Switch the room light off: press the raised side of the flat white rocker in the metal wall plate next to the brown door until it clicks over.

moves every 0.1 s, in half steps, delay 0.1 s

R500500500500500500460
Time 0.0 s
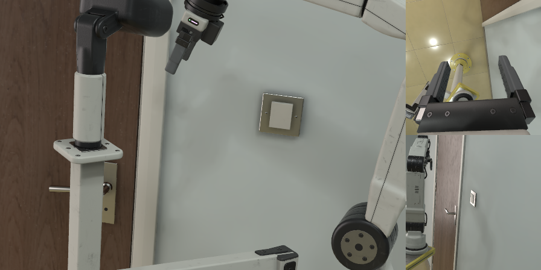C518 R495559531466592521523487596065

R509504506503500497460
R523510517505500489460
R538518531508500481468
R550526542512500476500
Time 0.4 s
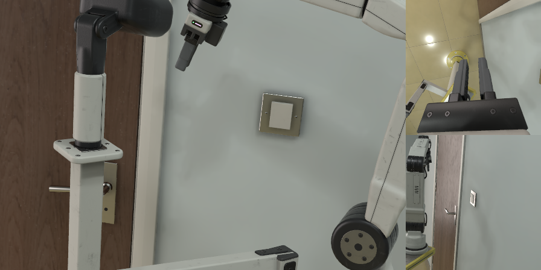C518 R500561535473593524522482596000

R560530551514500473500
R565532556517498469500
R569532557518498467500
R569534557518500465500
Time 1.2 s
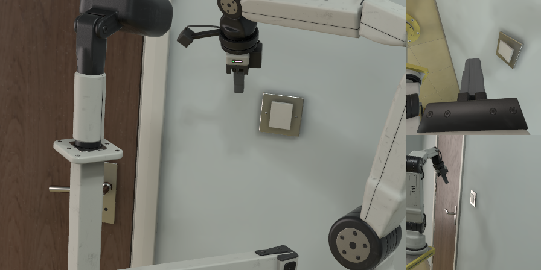C518 R528575559516586548505451587000

R559536556516498467500
R552532551516500467500
R544530543517500469500
R533526534514500473500
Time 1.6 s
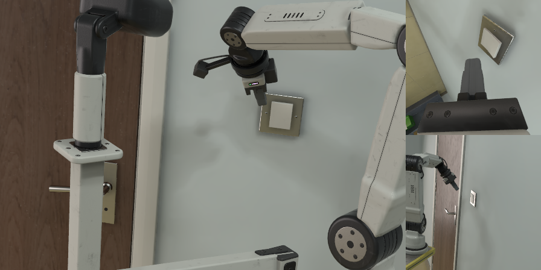C518 R539583571535573558491441580000

R523520526511500480500
R516514520507498485500
R510508510506500491500
R503504503
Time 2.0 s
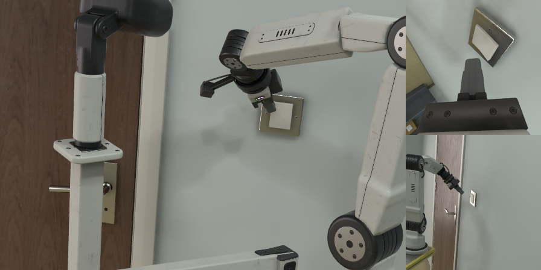C518 R543586575544564563483437576000

R500500500
hold
hold
R505502503
R514506511
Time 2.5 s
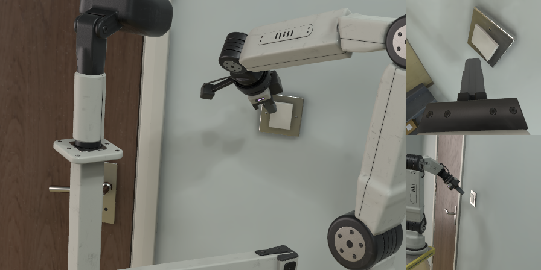C518 R544586575544564563484437576000

R524508520
R529510527
R526510530
R518506529
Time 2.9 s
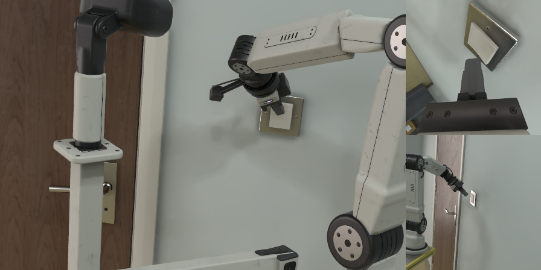C518 R549588581544564563484437576000

R513502525
R507500522
R504500517
R503502515
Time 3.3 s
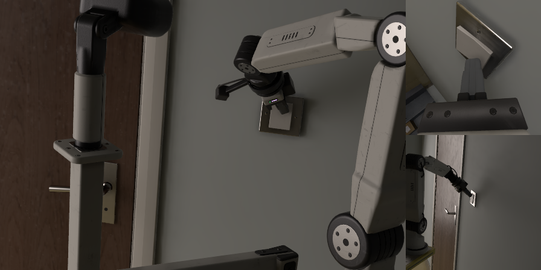C518 R551588585544565563484437576000

R503502513
R503502515
hold
hold
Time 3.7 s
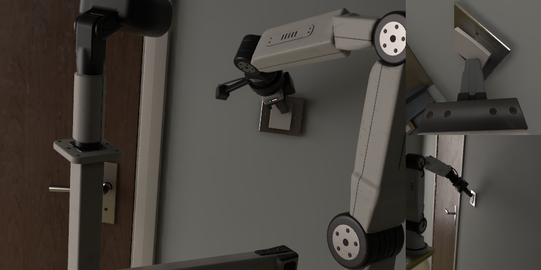C518 R551588586544565562484438577000

R494496490
R481488465502498498540
R462472440500498498540
R447460428500500500540
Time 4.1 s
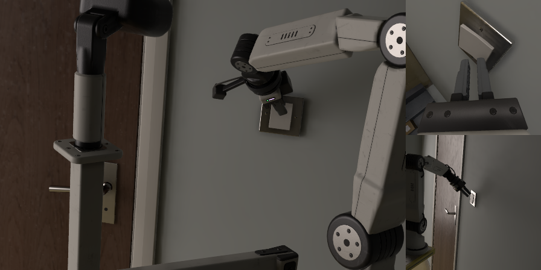C518 R545584577544564563483437576043

R439452433500500500536
R441452442500500500500
R454460457
R469472473
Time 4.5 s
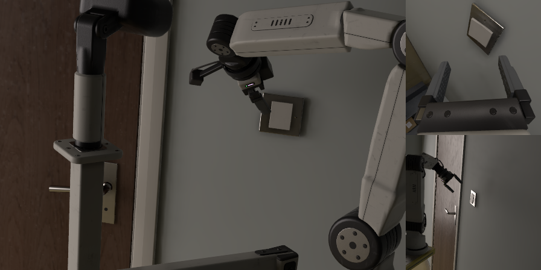C518 R535576566544564563483437576068

R484486488
hold
R500502500
hold
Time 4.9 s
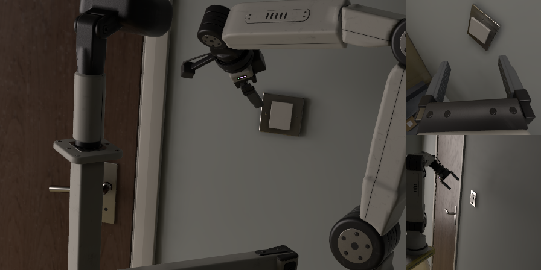C518 R533574565544564563483437576068

hold
hold
hold
hold
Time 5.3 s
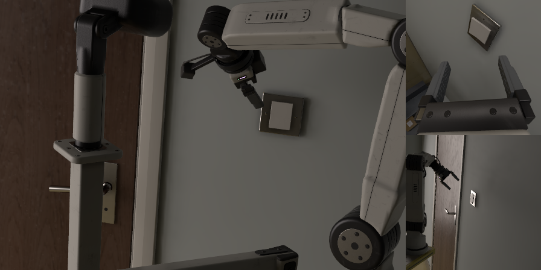C518 R533574565544564563483437576068

hold
hold
hold
hold
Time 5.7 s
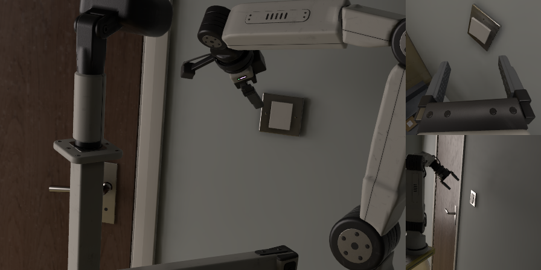C518 R533574565544564563483437576068

done
